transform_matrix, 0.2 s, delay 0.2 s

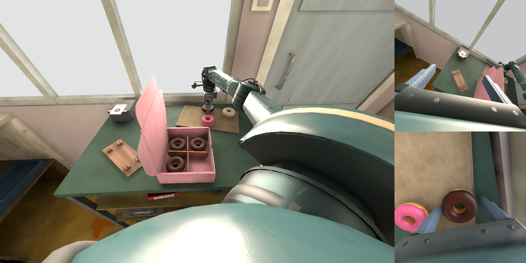R 531 -567 27, -2 0 -100, 66 -75 -1, 92. L 453 139 450, 70 -45 -55, -44 -88 16, 110. Base. Head -44 44. Camera 89 -57 478, 52 -50 -69, -69 -73 0
right matrix: 0.747 0.664 -0.022 0.531 0.665 -0.747 -0.005 -0.567 -0.020 -0.011 -1.000 0.027; gripper: 0.092
left matrix: 0.553 -0.444 0.705 0.453 -0.132 -0.882 -0.453 0.139 0.823 0.157 -0.547 0.450; gripper: 0.110
base: 0.000 0.000 0.000
head: -0.759 0.765

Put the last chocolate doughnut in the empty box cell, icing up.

right matrix: 0.747 0.665 -0.015 0.531 0.665 -0.747 -0.011 -0.567 -0.019 -0.002 -1.000 0.025; gripper: 0.079
left matrix: 0.553 -0.445 0.705 0.453 -0.132 -0.882 -0.453 0.139 0.823 0.157 -0.546 0.451
